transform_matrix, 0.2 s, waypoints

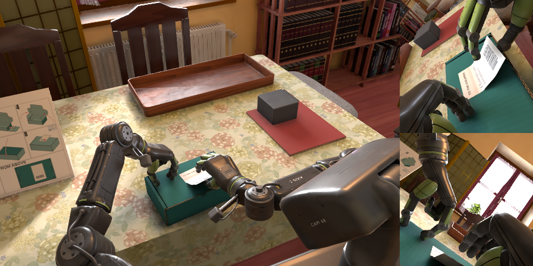R 526 50 864, 69 16 -71, 69 15 71, 22, tips 15 28 124, 21 65 125, 4 65 125, -12 66 122, -28 68 109. L 588 152 837, 0 0 -100, -30 95 0, 29, tips 15 -25 125, 24 -70 125, 6 -69 125, -10 -40 66, -21 -39 59. Base. Camera -175 294 1544, 77 -26 -58, -35 -93 -5
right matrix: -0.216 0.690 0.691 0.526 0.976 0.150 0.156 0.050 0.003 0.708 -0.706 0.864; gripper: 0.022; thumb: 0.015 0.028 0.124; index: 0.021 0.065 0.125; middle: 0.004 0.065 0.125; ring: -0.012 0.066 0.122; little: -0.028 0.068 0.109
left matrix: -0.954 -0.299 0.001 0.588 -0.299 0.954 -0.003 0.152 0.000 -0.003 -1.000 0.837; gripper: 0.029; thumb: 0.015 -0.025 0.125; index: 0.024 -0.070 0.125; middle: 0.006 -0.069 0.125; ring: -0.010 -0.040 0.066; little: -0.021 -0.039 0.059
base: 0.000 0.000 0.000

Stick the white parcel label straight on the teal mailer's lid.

right matrix: -0.216 0.690 0.691 0.525 0.976 0.151 0.155 0.049 0.003 0.708 -0.706 0.861; gripper: 0.015; thumb: 0.015 0.032 0.124; index: 0.021 0.060 0.125; middle: 0.004 0.060 0.125; ring: -0.012 0.061 0.122; little: -0.028 0.063 0.109
left matrix: -0.954 -0.299 -0.007 0.588 -0.299 0.954 0.001 0.153 0.007 0.003 -1.000 0.831; gripper: 0.032; thumb: 0.015 -0.023 0.125; middle: 0.006 -0.069 0.126; little: -0.021 -0.040 0.059
